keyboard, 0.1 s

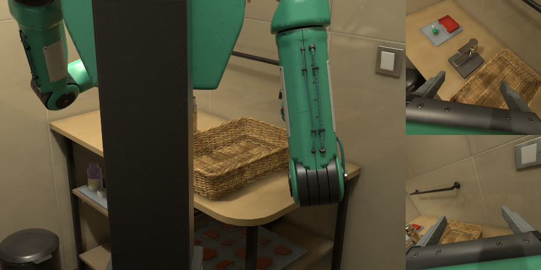R 308 445 1466, 29 7 96, 95 9 -29, 110. L -76 410 1630, 11 74 66, 99 0 -16, 110. Base. Camera 771, 0 37 93, 100 0 0

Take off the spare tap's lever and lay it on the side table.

B 11 31 -2.3
